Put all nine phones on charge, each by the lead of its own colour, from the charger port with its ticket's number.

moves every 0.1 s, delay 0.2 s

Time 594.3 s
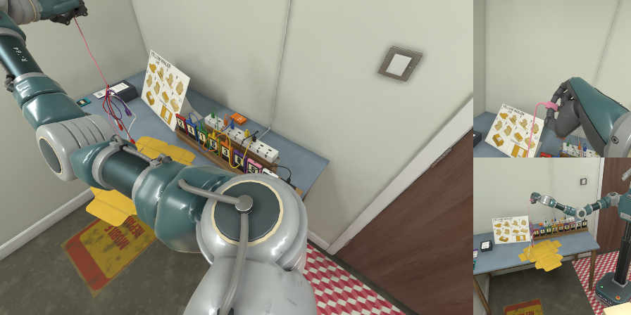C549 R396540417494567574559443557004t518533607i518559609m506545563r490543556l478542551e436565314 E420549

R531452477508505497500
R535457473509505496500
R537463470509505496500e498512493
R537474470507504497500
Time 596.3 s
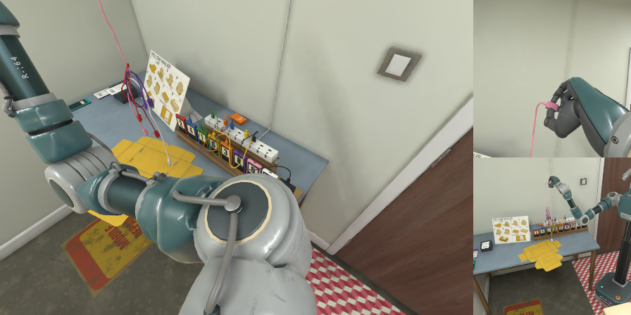C549 R430513392510549586558427535004t518533607i518559609m506545563r490543556l478542551e435580307 E420549

hold
hold
hold
hold
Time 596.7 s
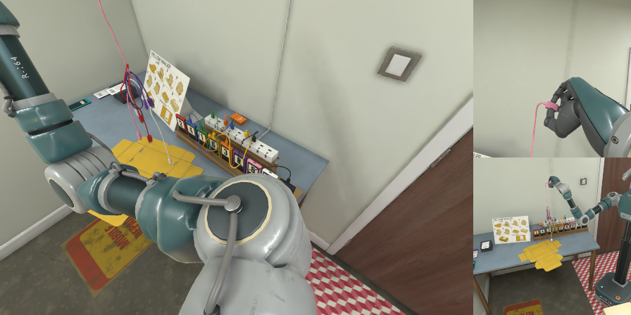C549 R430513392510549586558427535004t518533607i518559609m506545563r490543556l478542551e435580307 E420549

hold
hold
hold
B499500500
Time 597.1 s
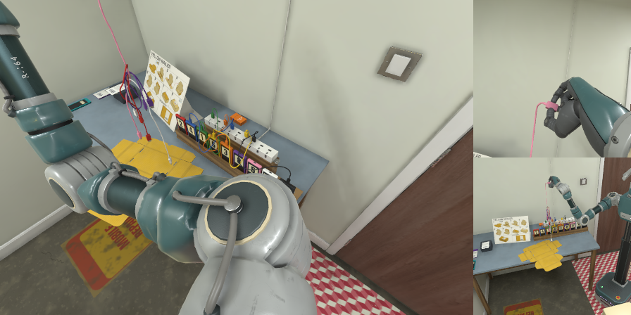C549 R430513392510549586558427535004t518533607i518559609m506545563r490543556l478542551e435580307 E420549

Rt502519489 B494504500
B483510501
B470517501
B459523502
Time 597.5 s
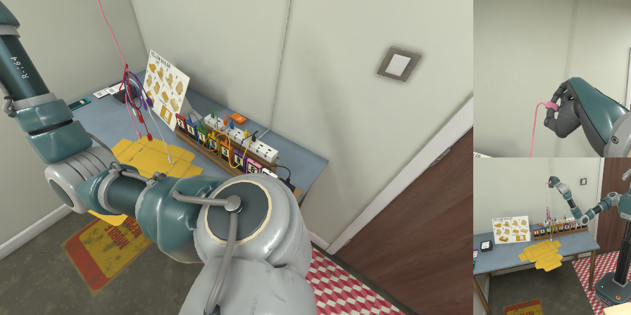C549 R430513392511549586558427535004t518533607i518559609m506545563r490543556l478542551e437580306 E420549

B451528502
B445531502
B443532502
B445531502
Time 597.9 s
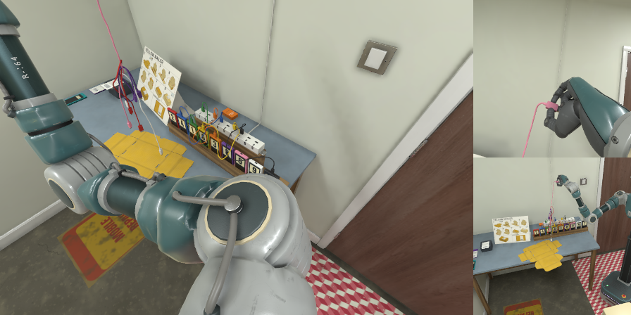C549 R431512391510549587559427535004t518533607i518559609m506545563r490543556l478542551e435580307 E420549

B450529503
B457525502
B466520502
B477513501
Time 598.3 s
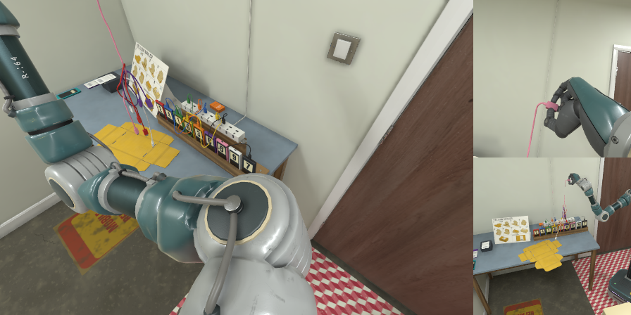C549 R429512392510549586558427535004t518533607i518559609m506545563r490543556l478542551e434580308 E420549

B489506501
hold
hold
hold
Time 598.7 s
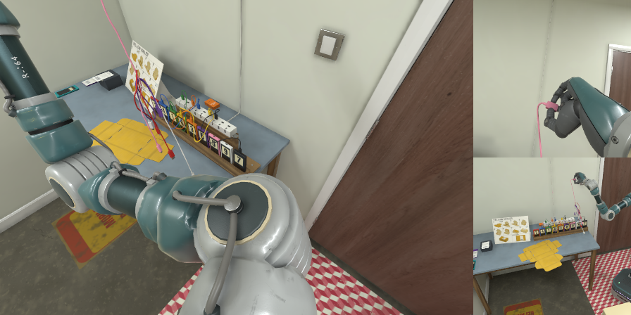C549 R429512393510549587558427535004t518533607i518559609m506545563r490543556l478542551e434580309 E420549

hold
hold
hold
hold
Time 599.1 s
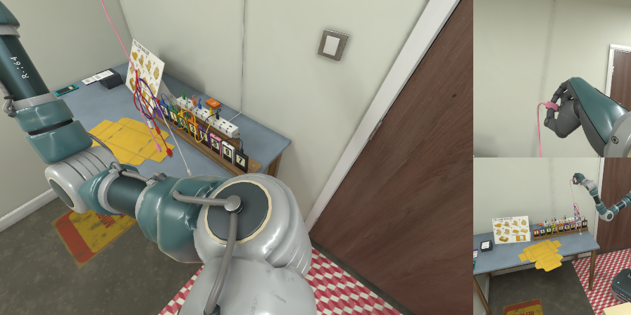C549 R430513392510549586558427535004t518533607i518559609m506545563r490543556l478542551e435580307 E420549

hold
hold
hold
Rt501519490
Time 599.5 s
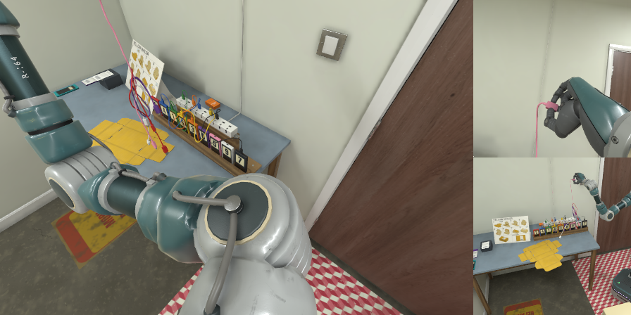C549 R430513392510549586558427535004t518533607i518559609m506545563r490543556l478542551e435580307 E420549

hold
hold
hold
hold
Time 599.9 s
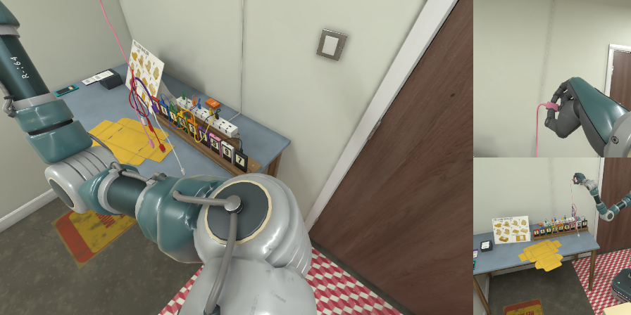C549 R430513392510549586558427535004t516533607i518559609m506545563r490543556l478542551e435580307 E420549

hold
hold
hold
hold
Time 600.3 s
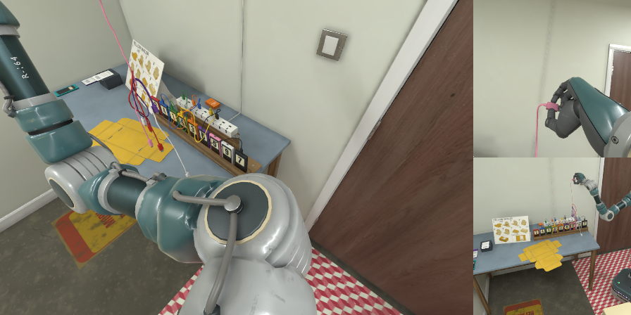C549 R430513392510549586558427535004t516533607i518559609m506545563r490543556l478542551e435580307 E420549

hold
R506500489
R511501478
R517501466501501501500
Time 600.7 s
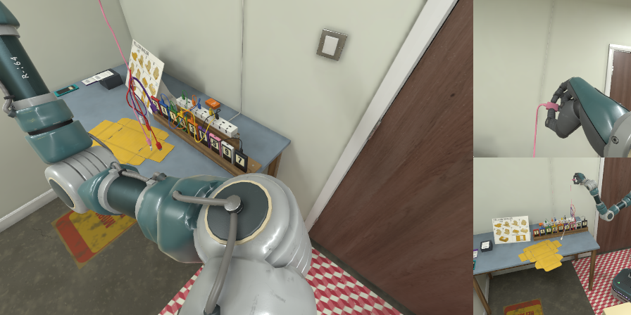C549 R430513391510549586558427535004t516533607i518559609m506545563r490543556l478542551e435580306 E420549

R521502458502502501500e506519496
R525505450502502501500e509523497
R528509447501502501500e513525501
R527521450500502500500e516532497
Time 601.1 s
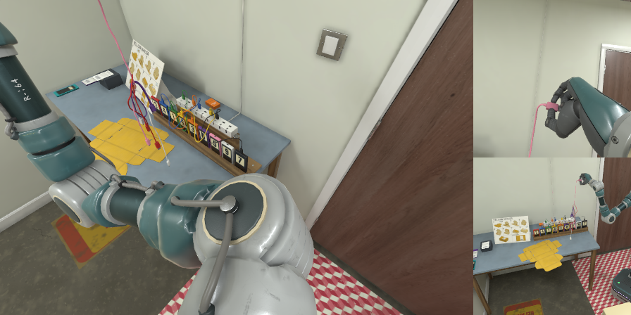C549 R438514375511547587560426532004t516533607i518559609m506545563r490543556l478542551e437588303 E420549

R525534460500503498500e524540498
R525546483498504496500e533545500
R527551506497504496500e539544503
R531550523495503497500
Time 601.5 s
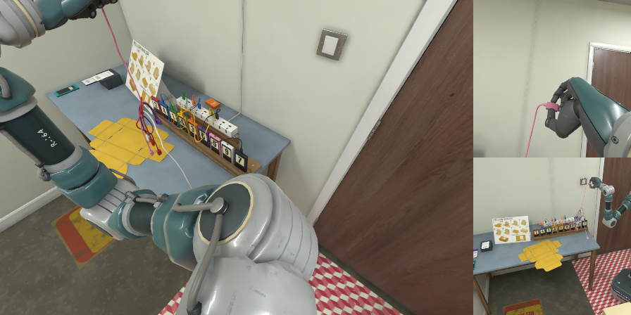C549 R449527361515547587559425530004t516533607i518559609m506545563r490543556l478542551e446604303 E420549

R533546530495502497500
R528546532494502498500
R519548533493501500500
R507550533492500502500
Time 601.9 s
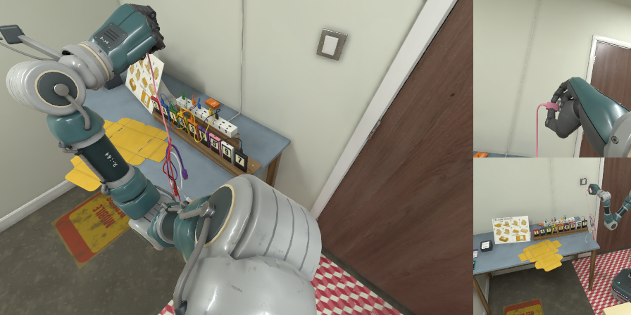C549 R461548372520552583557425534004t516533607i518559609m506545563r490543556l478542551e462618303 E420549

R497551532493500502500e520513494
R488552530493500503500e514509495
R482552529492499504500e507505495
R477551526492497505500e505503499
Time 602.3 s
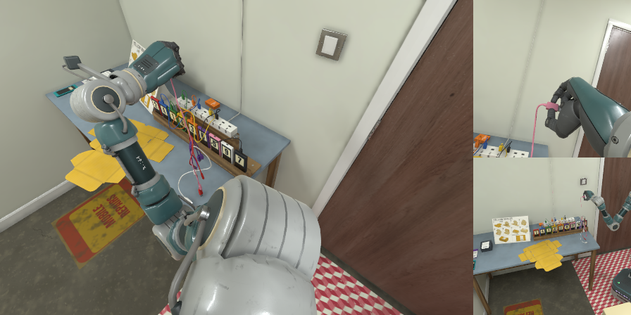C549 R460570386518561577559430541004t516533607i518559609m506545563r490543556l478542551e471625301 E420549

R475550524492496504500e505502502
R474550522492496504500e502501502
R472550520493495504500
R469550517493495504500
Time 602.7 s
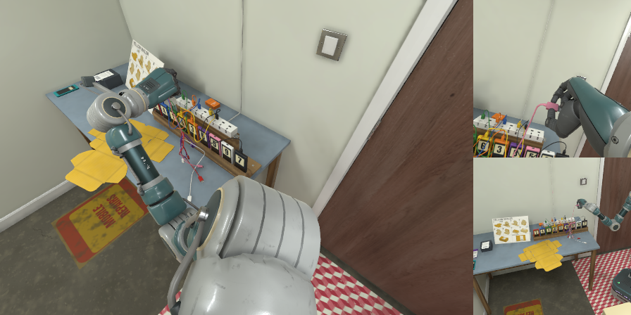C549 R449592397512571570560439552004t516533607i518559609m506545563r490543556l478542551e472626300 E420549

R468550514492494503500
R468551513490494504500
R469552511489494505500
R470551509487495506500
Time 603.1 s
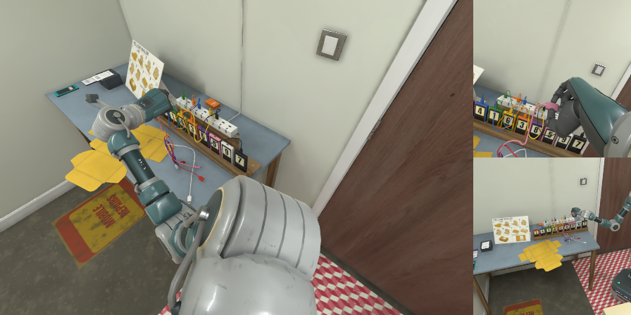C549 R435614404503579562559449563004t516533607i518559609m506545563r490543556l478542551e470625300 E420549

R471551507486495506500t504519490
R473551505485496507500
R474553503484496508500
R476553499484497508500
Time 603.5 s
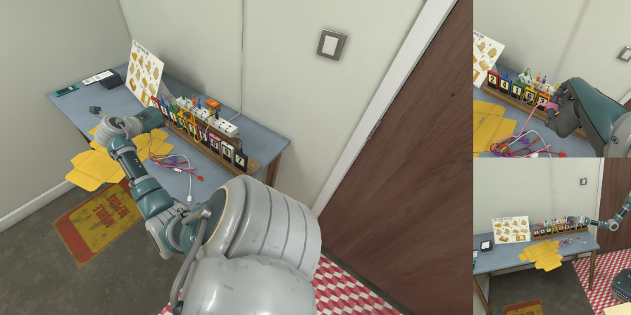C549 R422637407493589545558467575004t518533607i518559609m506545563r490543556l478542551e464620302 E420549

R478554495484498507500
R481556488486499505500
R485556483488499503500
R490556477491499501500
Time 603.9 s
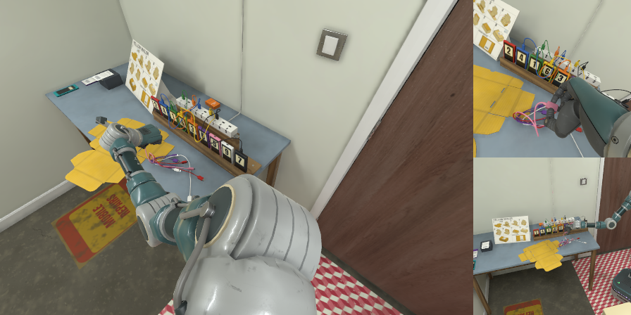C549 R412660404483596523557490581004t518532607i518559609m506545563r490543556l478542551e459615306 E420549

R495553473493500500500
R501549469495499499500t501517491i504482487
R505543470497498500500t501518490i504481486
R509536472i504482487
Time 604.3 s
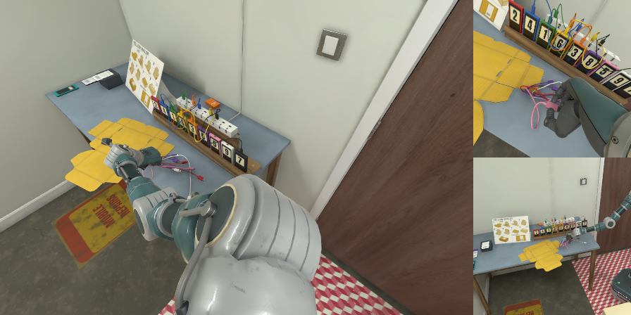C549 R409683394483598513557499582004t518532607i518559609m506545563r490543556l478542551e459614306 E420549

R512528476500498500500t501513494i503485490m500500499
R510520481t500508496i502489493l500500499
R508515485501499500500
R505508491501499501500
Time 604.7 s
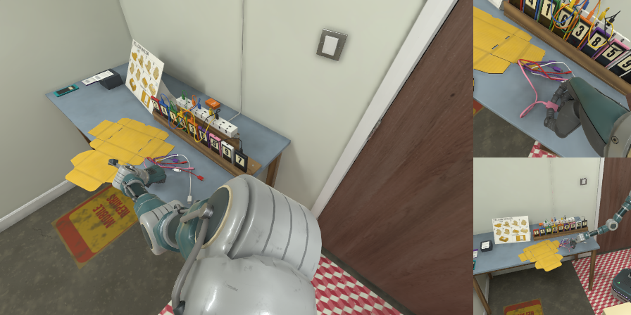C549 R413695385483598511555500584004t518532607i518559609m506545562r490543556l478542551e462619302 E420549

Rl500500501
hold
hold
hold
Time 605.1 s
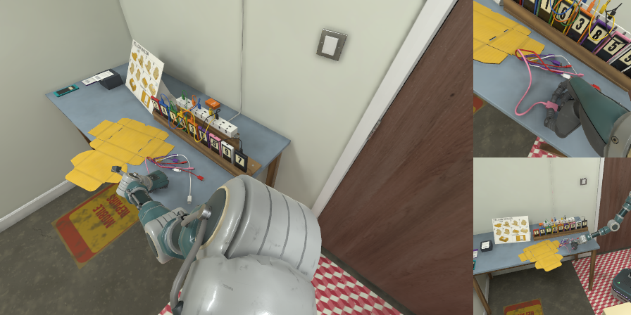C549 R414699382482598512554500584004t518532607i519559609m506545562r490543556l478542551e465622299 E420549

hold
R500498500
hold
hold
R501498499
